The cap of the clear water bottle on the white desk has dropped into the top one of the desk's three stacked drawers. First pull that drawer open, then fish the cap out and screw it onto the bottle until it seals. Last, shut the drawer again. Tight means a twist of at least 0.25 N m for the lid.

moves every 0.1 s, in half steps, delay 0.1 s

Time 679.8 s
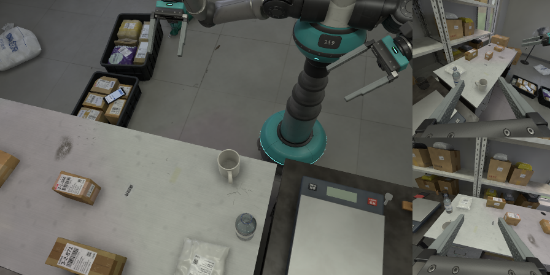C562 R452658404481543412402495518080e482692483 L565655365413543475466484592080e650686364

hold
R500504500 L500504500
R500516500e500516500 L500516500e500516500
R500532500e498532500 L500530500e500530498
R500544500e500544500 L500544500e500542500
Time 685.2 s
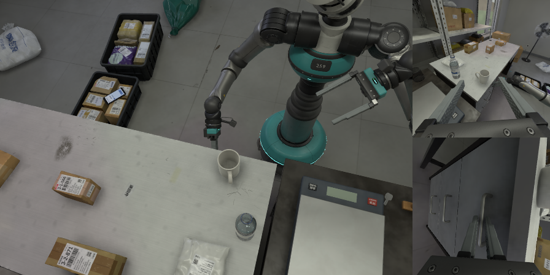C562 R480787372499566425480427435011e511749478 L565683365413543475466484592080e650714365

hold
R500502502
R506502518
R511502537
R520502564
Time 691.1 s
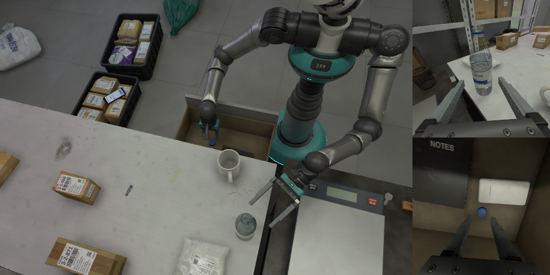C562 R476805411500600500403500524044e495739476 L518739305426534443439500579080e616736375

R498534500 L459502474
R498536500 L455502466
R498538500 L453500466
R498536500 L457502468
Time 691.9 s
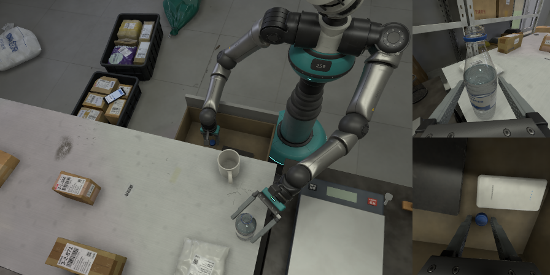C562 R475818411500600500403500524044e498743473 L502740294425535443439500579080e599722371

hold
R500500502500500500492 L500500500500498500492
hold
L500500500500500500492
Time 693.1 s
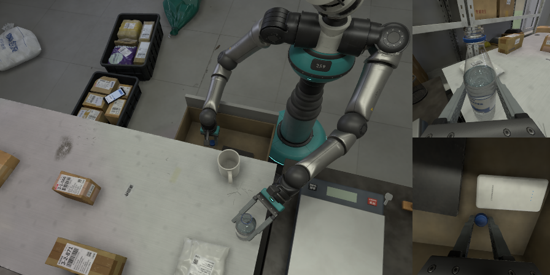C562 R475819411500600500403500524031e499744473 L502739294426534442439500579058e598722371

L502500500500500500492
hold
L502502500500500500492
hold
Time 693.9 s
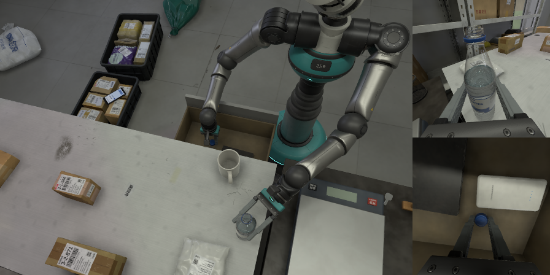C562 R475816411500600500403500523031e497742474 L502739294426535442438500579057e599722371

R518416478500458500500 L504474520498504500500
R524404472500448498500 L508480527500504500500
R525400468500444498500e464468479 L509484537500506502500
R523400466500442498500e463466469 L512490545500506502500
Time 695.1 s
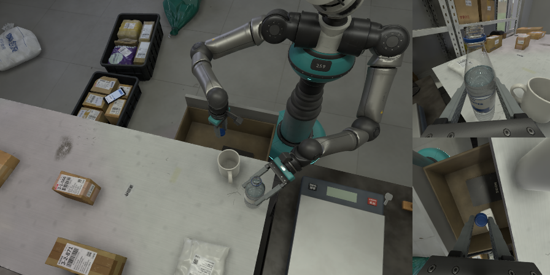C562 R490753389501600501445501417031e473710450 L511734323419535453450500587057e618738378

R524402456500442500500e498452428 L514502543500508500500
R524404456500444500500e500444432 L509508533
R526406453500444498500e502426436 L506516524500502500500
R526406451500440498500e507416441 L503516516500502500500
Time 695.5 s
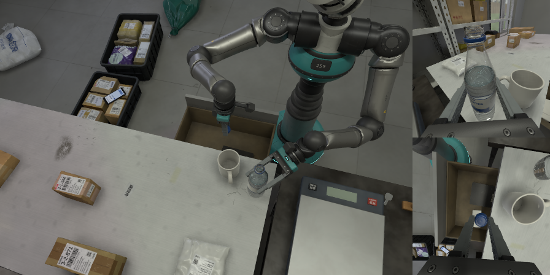C562 R495734381500600502480502402031e473701438 L514735330417535457454500589057e621740380

R528406449498438498500e515412442 L503514512e504504504
R531408445498436500500e523414446 L503512506
R533412441498434500500e535416441 L502512504
R538422432498432500500e546426436
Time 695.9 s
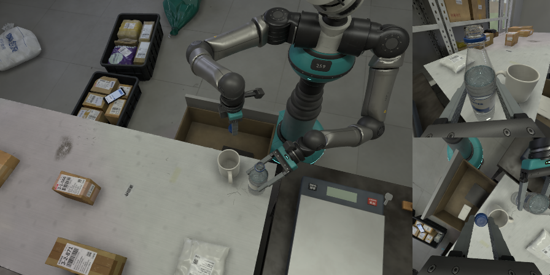C562 R501714370500600502527502404031e476682425 L514739333416535457455500589057e623742381

R541436424498430500500e556436433
R547460415498428498500e564444434
R550482409498432498500e573450437
R546504412498440498500e573460445
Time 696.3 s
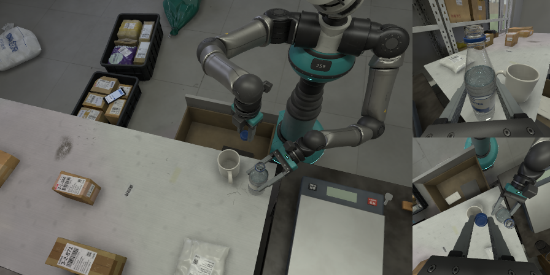C562 R511700354500600502572501431031e488668410 L515739333416534457455500589057e623743382

R541516420496450498500e566474454
R527524445496466500500e543490470
R514528475498484500500
R503522492
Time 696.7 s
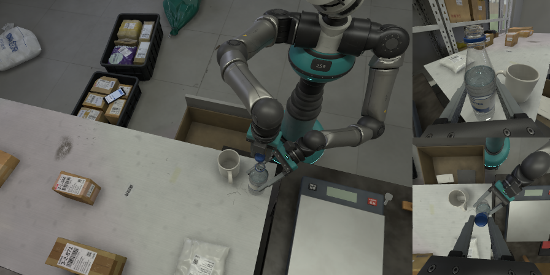C562 R520702337500600501592500462031e502661400 L515739333416534457455500589057e623743382

R500512496500498500500
hold
hold
hold
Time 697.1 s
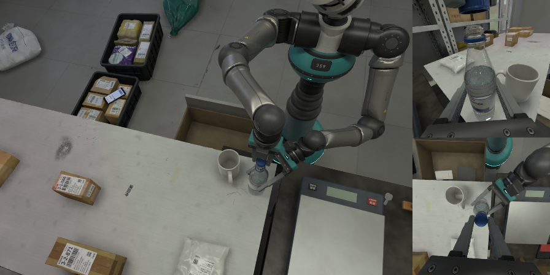C562 R520705336500600500593500464031e503663399 L515739333416534457455500589057e623743382

R498508496
R497516492
R499516494
R500512498
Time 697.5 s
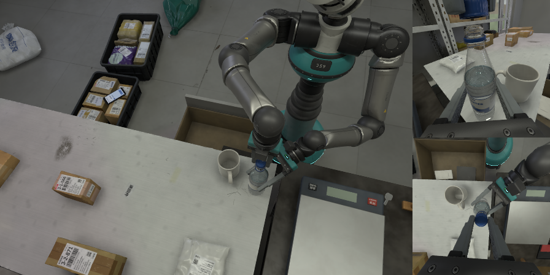C562 R520707335500600500593500464031e503664398 L515739333416534457455500589057e623743382

R500510500
R500510500
R498510500
R498508500
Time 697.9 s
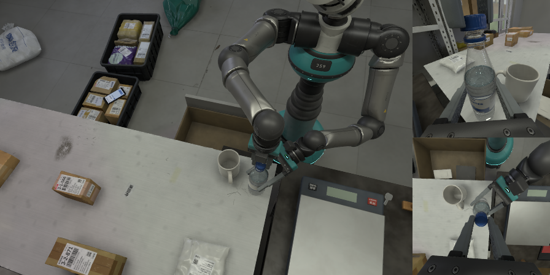C562 R520710335500600500593500464031e502665398 L515739333416534457455500589057e623743382

R498506500
L502506500
hold
hold
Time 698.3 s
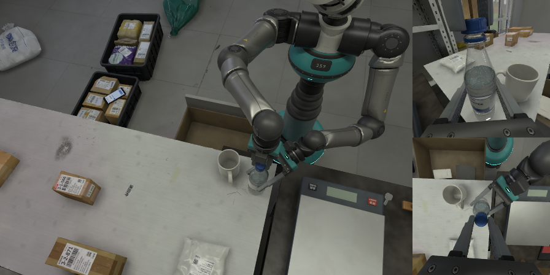C562 R520710335500600500593500464031e502665398 L515739333416534457455500589057e623743382

R500506500500508500490
R500506500500518500500
R498506500500526500500
R500506500500536500500
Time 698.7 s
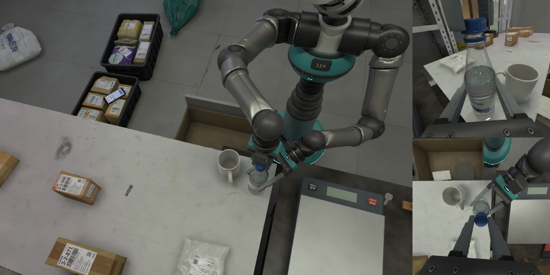C562 R520710335500600500591500459031e502665398 L515739333416534457455500589057e623743382

R500506498500564500500
R500506498500592500500
R500506498500606502500
R500506498500610502500 L500506500500500500500
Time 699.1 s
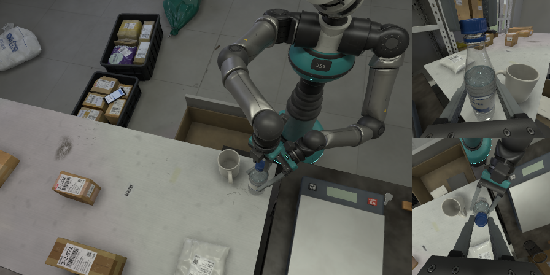C562 R520710335500600500563500422031e502665398 L515739333416534457455500589057e623743382

R498506500500608502500
R498506500500608502500e502490504
R498506498500610502500
R498506498500610500500
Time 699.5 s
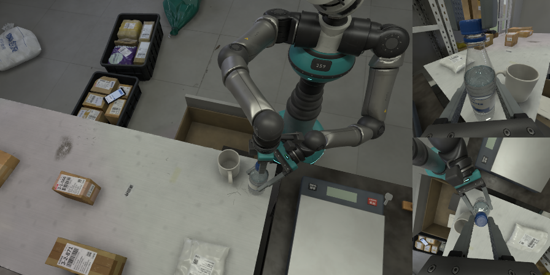C562 R520710335500600499487499401031e502663399 L515739333416534457455500589057e623743382

R498506500500608500500
R498506500500608502500
R498506498502608502500
R498506498502608502500
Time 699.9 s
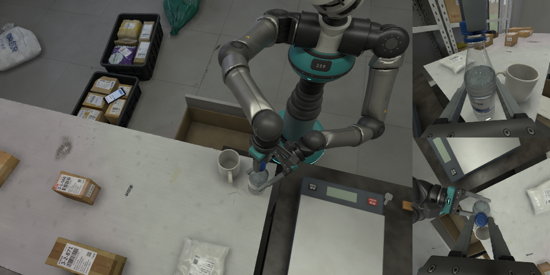C562 R520710335500600499414500449031e503662399 L515739333416534457455500589057e623743382

R498506500500610502500
R498506502500610502500e502488502
R498506500500608502500
R498506500500608502500
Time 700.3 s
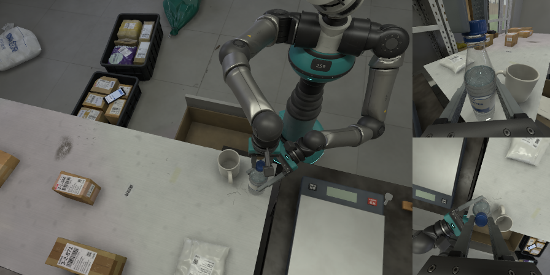C562 R520710334501600499402501518031e503660400 L515739333416534457455500589057e623743382

R498506502502608502500
R498506502502608502500
R498506502502608502500
R498506502502610502500
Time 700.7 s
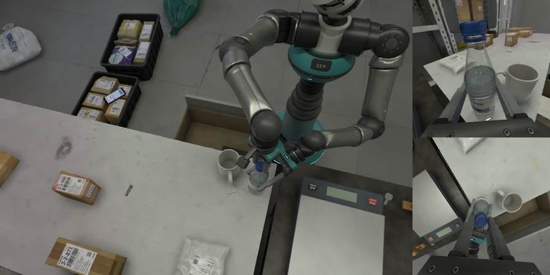C562 R520710334501600499454501589031e504658400 L515739333416534458455500589057e623743382

R498506502502610502500e510484501
R498504502502606502500
R498504502504588502500
R500504502502570500500 L502506500
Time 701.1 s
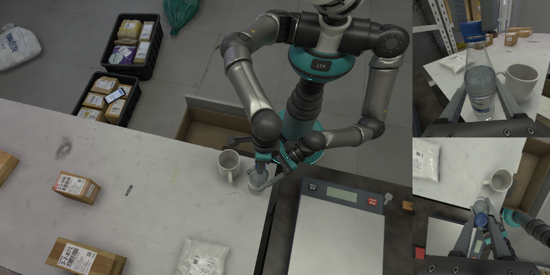C562 R519711335500600499522501598031e505655401 L514739333416534458455500589057e623743381

R500504500500548500500
R500504500500530500500
R500504500502518500500
hold
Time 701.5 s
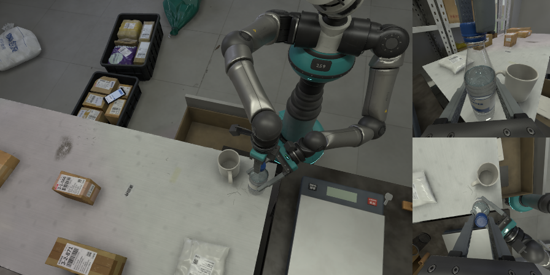C562 R519711335500600499554500584031e505655401 L514739333415534459456500590057e624742381

hold
R500502500500504500515
R498498500500502500500
R487488507496498500500
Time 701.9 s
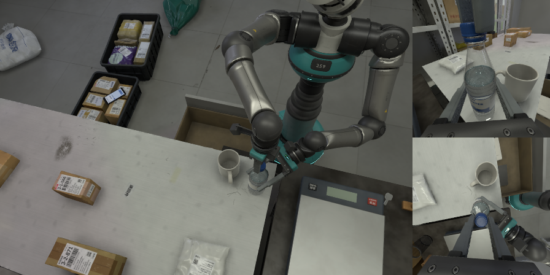C562 R519711335500600500557500582040e505655401 L515739333416534458455500589057e623743382

R473482516490490501500
R453496532482482500500
R437516542476476500500
R430534548472472503500
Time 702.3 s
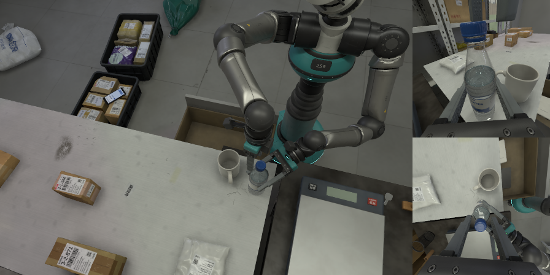C562 R512710340500599489548509587046e492653414 L515739333416533458455500589057e623743382

R432546550470470503500
R437552554470470505500 L500500498
R439554554472470506500 L500492496
R445556553473470510500 L499484494
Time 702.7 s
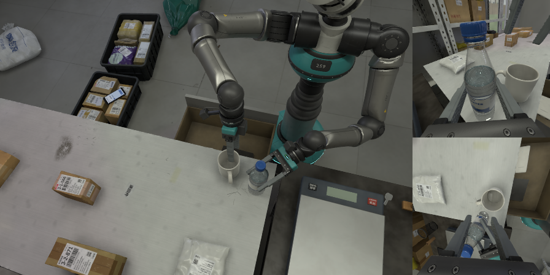C562 R498718350501595470530528591046e478660432 L515739333416534458455500589057e623743382

R447560557473470512500 L497478492
R447560559471472517500 L495480484500498500500
R451560561472474521460 L492484475500496500500
R458558564472474525460 L492486473
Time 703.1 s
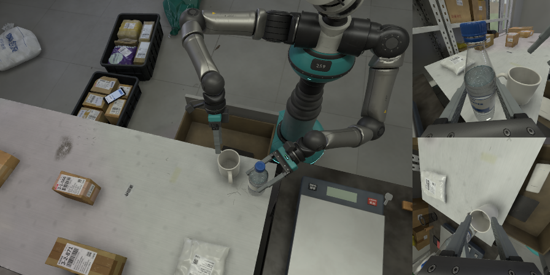C562 R485732364500585448502552585046e470682464 L514736330417535457454500589057e621740379

R462558568472472529460e527582624 L492486473498496502500
R464558571473472533465e545564620 L491490465498494502500
R467556575475474538500 L488496459500494500500
R475550579480474542500 L486496457500494500500
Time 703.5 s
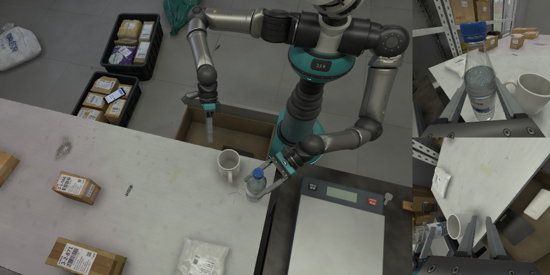C562 R476745379495572431472565570012e479697491 L511734323418534454451500587057e617737377

R481548584484472546500 L486498457500492500500
R484544588490470547500 L488498455500492500500
R484540594498468548500 L488496455500494500500
R485532598509468551500 L488496455500494500500
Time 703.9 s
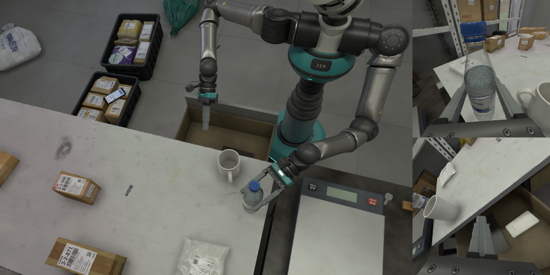C562 R473754395488562423441558556000e490698506 L508734314420534450447500585057e612734375

R487526600515468551500 L488496455498492500500
R487522602520468546500 L488498459498492500500
R485518606526470544500 L489498463500494500500
R486514608529474536500 L489498463500494500500
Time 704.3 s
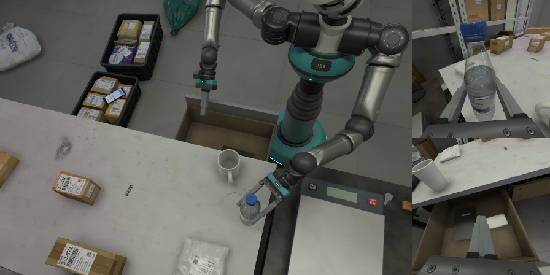C562 R469760417483564425413525542000e497681513 L505734304423534446443500582057e606729373

R488512608528480524500 L491498465500494500500
R485516606527492508500 L494506472
R485524604526502494500 L494510482500498500500
R486548586520510482500 L497512486
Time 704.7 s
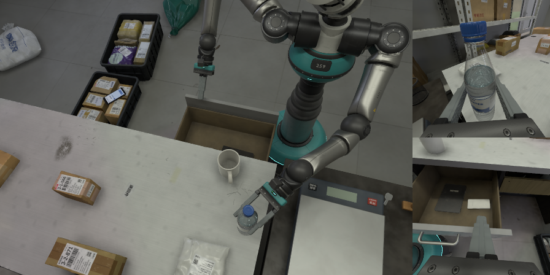C562 R466764443480577439405500531000e497658506 L503735296425534443440500580057e600723371

R488574563514514475500e443518451 L497514486500498500500
R491584535508512479500 L497512490
R493580513505508488500 L498508496
R496562500 L500506500
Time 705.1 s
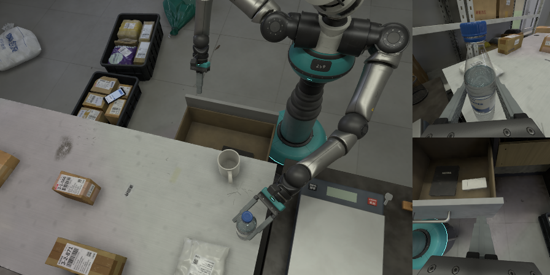C562 R464778454488584448408511539000e488663499 L502738294426534443439500579057e599722371

R498542498 L500508500
R498520498 L502504500
R500506500 L502502500
hold
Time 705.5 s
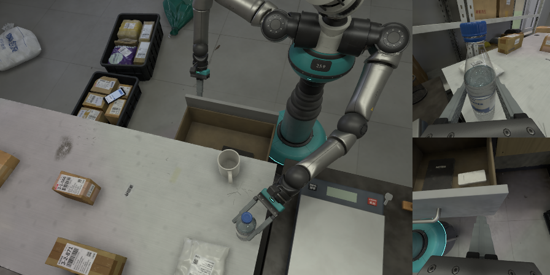C562 R463788454489585448409513540000e484672498 L502740294426534443439500579057e598722371

hold
hold
R500500500500500498500
Re493494489
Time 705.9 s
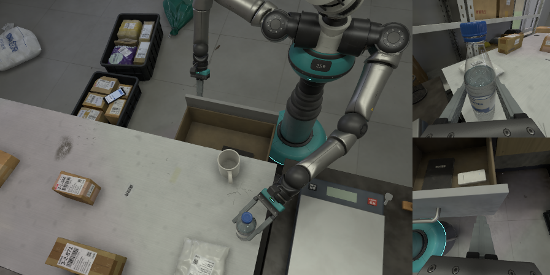C562 R463788454489585449409512540000e484672498 L502740294425534443439500579057e598722371

Re488492481
Re488494481
Re486494475
Re486494473
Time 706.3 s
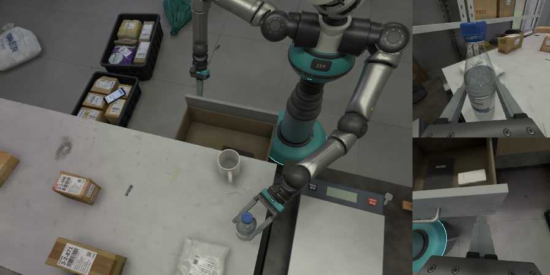C562 R463788454490585449409513540000e482671494 L502740294426534443439500579057e598721371

Re486494473
Re488498477
R498498500e488496473 L500502500
Re487496471
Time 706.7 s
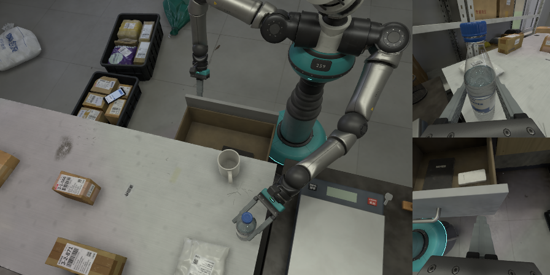C562 R463788454490585449409513540000e478670487 L502740294426534443439500579057e598722371

R500500500e488498473
Re490500477
Re490500475
Re490500473
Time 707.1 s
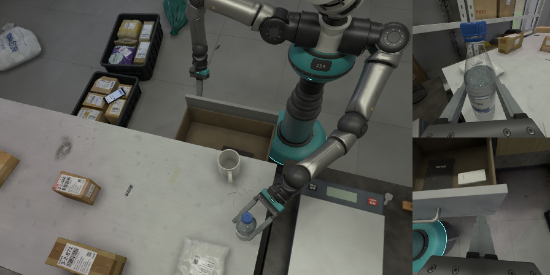C562 R463788454490585449409513540000e476669481 L502740294426534443439500579057e598721371

Re490504473
R499500494 L500504500500500500523
R494500480e497498488
R486500461498500502500 L502500504
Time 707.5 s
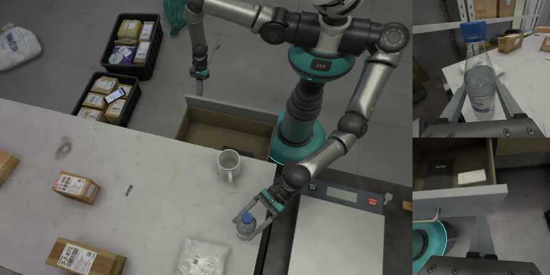C562 R463788453490585448409513540000e474670477 L502740294426535443439499579064e598722371

R483500441496502502500 L513496513
R479500424492502505500 L530494523
R471498396485502507500 L545496534
R468498384483502508500 L556492541
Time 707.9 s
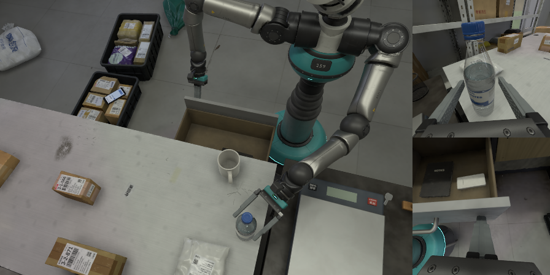C562 R459788441487583446410512541000e474672477 L507739298426534442439500579080e606729373

R468498384483502508500 L563482549
R468498384481502508500 L563472551
R468498384481502508500 L554466543
R470498386483502508500 L541464532
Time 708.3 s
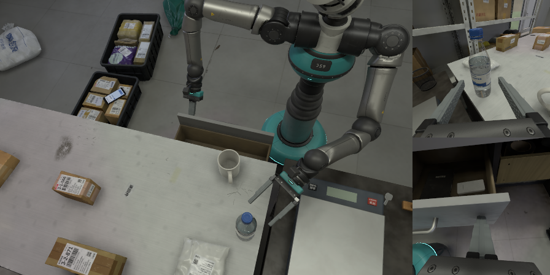C562 R451788418481576438410512541000e472680476 L521734308426534442438500579080e620738376

R470498386485500507500 L528472524
R470498390488500505500 L517482515
R473500400492500503500
R478500414494500503500 L500498500
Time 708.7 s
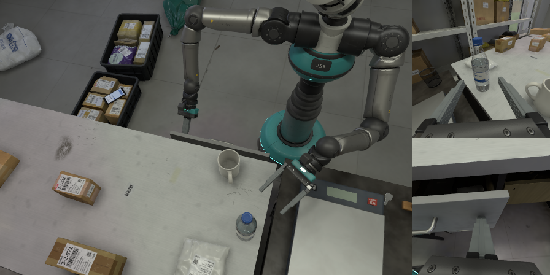C562 R445788396477570432410511542000e471692473 L527729313426534442438500579080e624738377

R484500429
R489498443496500500500
R492498457
R497498468
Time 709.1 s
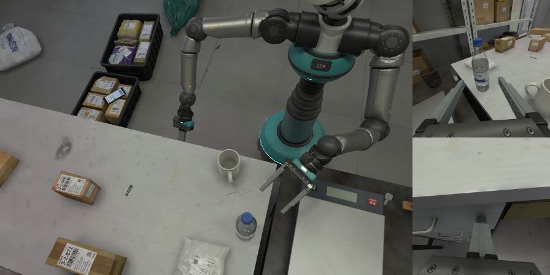C562 R441788384476569431410511542000e471698469 L527729313426534442438500579080e624738377

R498498476
R500498476
R500498476 L500502498
R500498478498498500500
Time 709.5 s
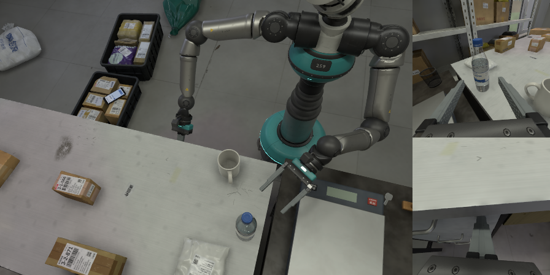C562 R440788381476569431410511542000e471699467 L527729313426534442439500579080e624738377

hold
hold
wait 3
L500502496
hold
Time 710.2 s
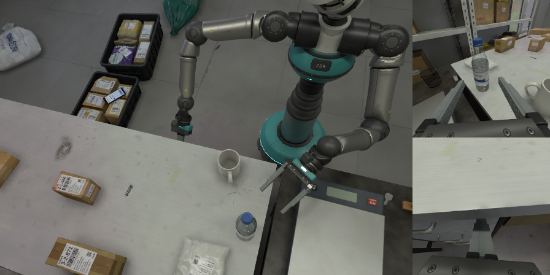C562 R440788381477569431410511541000e471699467 L527729313426534442439500579080e624738377

hold
R506494499 L500502498
R512490521
R516484549
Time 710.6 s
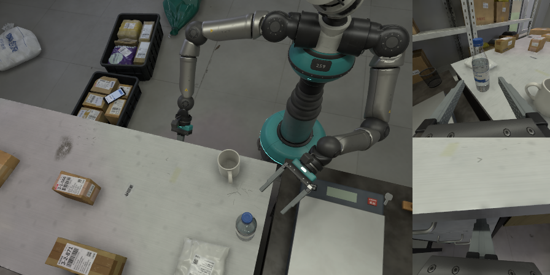C562 R441787381477568431410511541000e471698469 L527729313426534442439500579080e624738377

R518476563500500500540
R520468564500500500540
R522462564498500500540e506430526 Le500500502
R519464557498500498540
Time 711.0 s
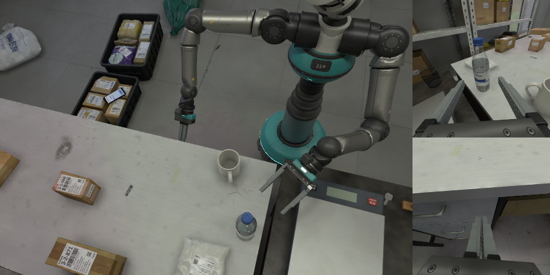C562 R444782393477568431409511541008e471689475 L527729313426534442439500579080e624738377

R516474539500500498540
R508486521500500500540
R503496508500500500540
R500500500500500500537
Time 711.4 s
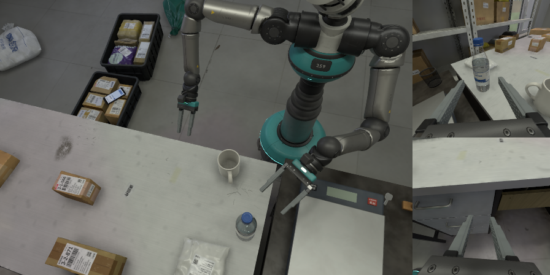C562 R447776403477568430409511541048e473678478 L527729313426534442439500579080e624738377

hold
R500500500
hold
hold
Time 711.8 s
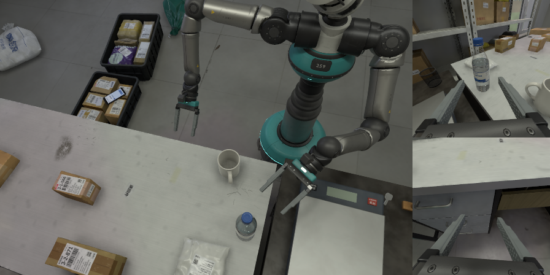C562 R447776402477568430409511541080e473678478 L527729313426534442439500579080e624738377

hold
hold
hold
hold
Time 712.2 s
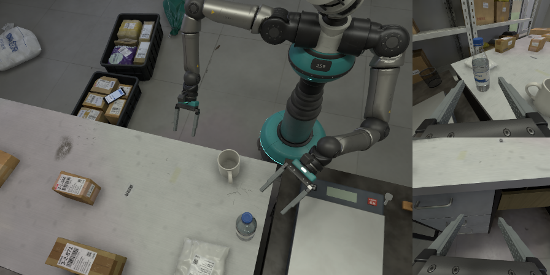C562 R447776402477568430409511541080e473678478 L527729313426534442439500579080e624738377

hold
hold
hold
hold
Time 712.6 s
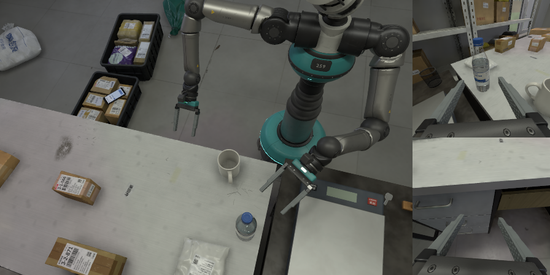C562 R447776402477568430409511541080e473678478 L527729313426534442439500579080e624738377

done
